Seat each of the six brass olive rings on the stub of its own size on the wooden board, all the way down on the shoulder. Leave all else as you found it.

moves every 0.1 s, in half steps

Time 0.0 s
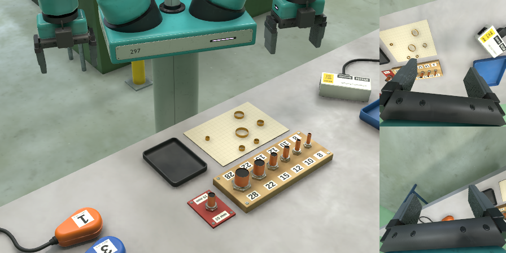C538 R437642483500600500596500526094 L558637493500600501597500526094

R500500500500500500460
R507502500500492500460 L502500501
R518504497502480501460 L505500503
R532506494503462502460 L512500507
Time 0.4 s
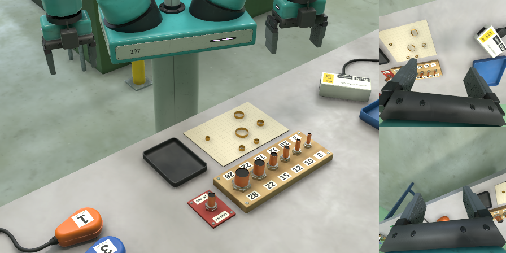C538 R440642482500600501593500537070 L558637494500600501597500526094

R545510492503446502464 L516500512
R555512491503434502500 L523500516
R560512490505428503500 L529500518
R560512490504428505500 L534500521
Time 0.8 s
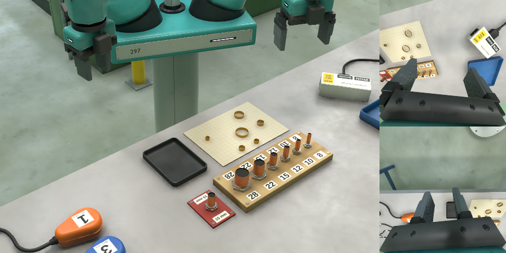C538 R452645480496600503563500577039 L564637497500600501597500526094

R560514490504428505500 L535500524
R562516491502426504500 L540500527
R561516488501424505500 L542500528
R559514487501426505500 L542500528
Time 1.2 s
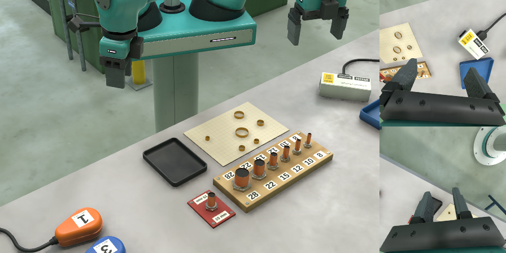C538 R466648478491600501511500599039 L572637503500600501597500526094

R561516488501426505500 L543500526
R561518488499426506500 L542500528
R558516489497426505500 L542498528
R559518487498426503500 L538500526
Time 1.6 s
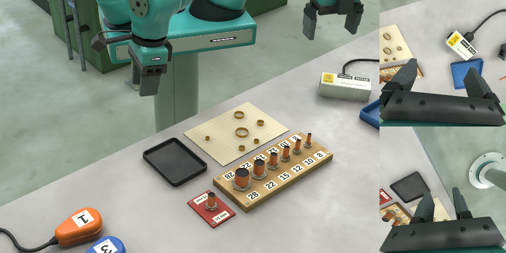C538 R479652475487599494456500590039 L582637509500600501597500526094

R558518486498426503500 L535500524
R559520487495426504500 L531500521
R557520488493428503500 L528500519
R559522487495426501500 L524500515
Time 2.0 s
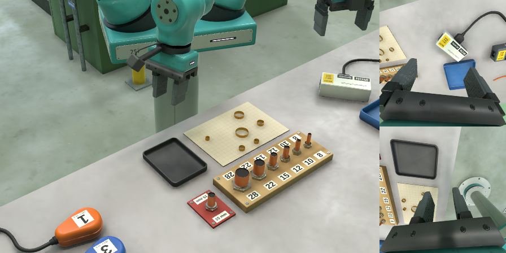C538 R492656472490598484414500552039 L589637514500600501597500526094

R559524487495426501500 L517500510
R558526489495426501500 L510500506
R556528489493426500500 L505500503
R551534489494426499500
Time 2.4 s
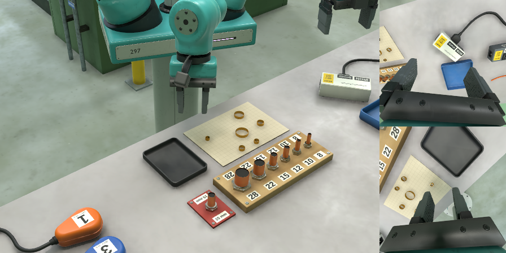C538 R505662469500597477400500497039 L591637515500600501597500526094

R547536489494430499500
R536536491495444497500
R522532495497458498500
R508522498498476499500
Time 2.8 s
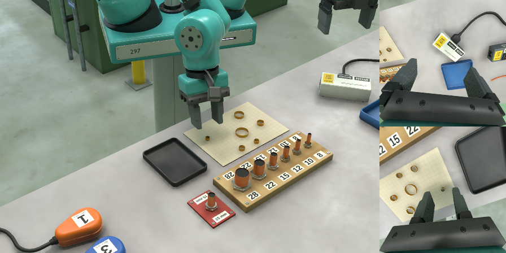C538 R511670467510597477409500459039 L591637515500600501597500526094

hold
hold
R500502500500500500486
R503510495
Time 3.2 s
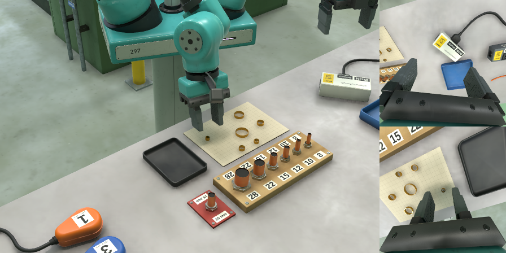C538 R511671467511597477409500458033 L590637515500600501597500526094

R505520491
R505528489
R505534489
R505530491
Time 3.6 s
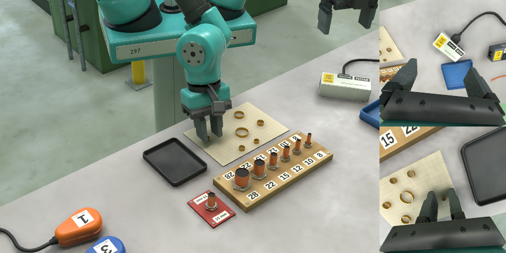C538 R513677465511597477409500458025 L590637515500600501597500526094

R502522497
R500510500
hold
R500500500
hold
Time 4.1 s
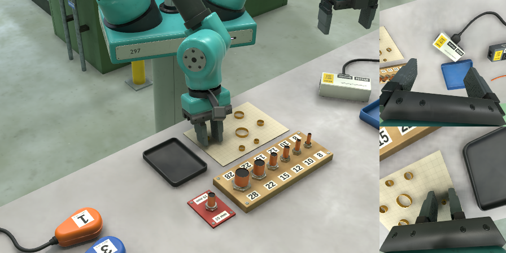C538 R513679465511597477409500458025 L591637515500600501597500526094

R500500500500500500475
hold
hold
hold
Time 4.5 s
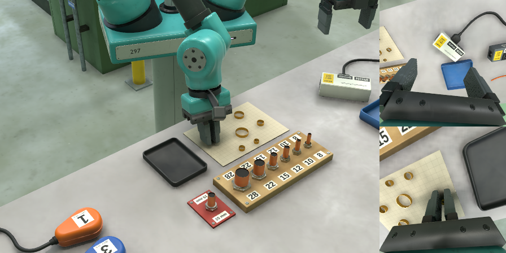C538 R513679465511597477409500458010 L590637515500600501597500526094

hold
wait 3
R501482498
R507462497
R524442496
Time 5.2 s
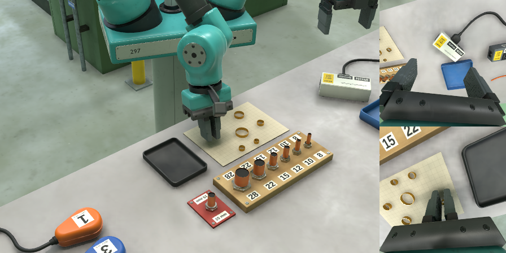C538 R513675464511597476409500458009 L590637515500600501597500526094

R543434491
R569442486
R588458483
R599474480
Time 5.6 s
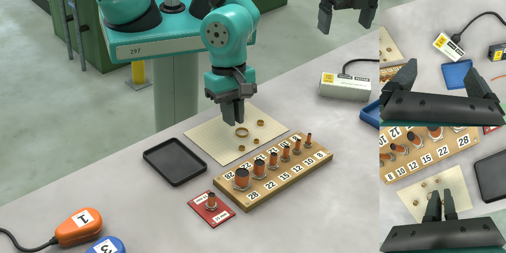C538 R527663462511597477409500458009 L591637515500600501597500526094

R601488480
R603498481
R601500480
R597502479
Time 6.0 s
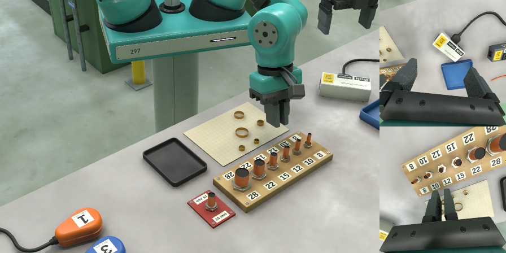C538 R550661457511597477409500458009 L590637515500600501597500526094

R591504481
R568508488
R545508492
R522506495
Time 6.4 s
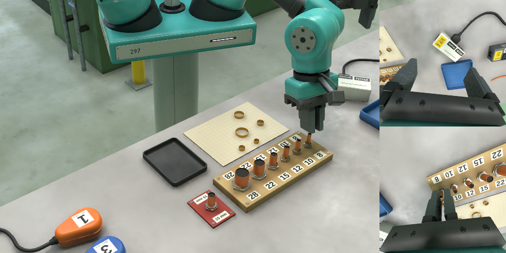C538 R565662454511597477409500458009 L590637515500600501597500526094

R507506497
hold
hold
hold
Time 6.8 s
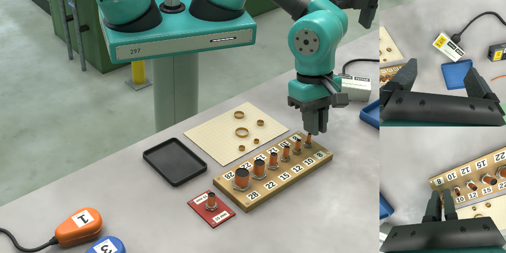C538 R566663454511597477409500458009 L591637515500600501597500526094

R501508503
R500514504
R500516504
R499512502
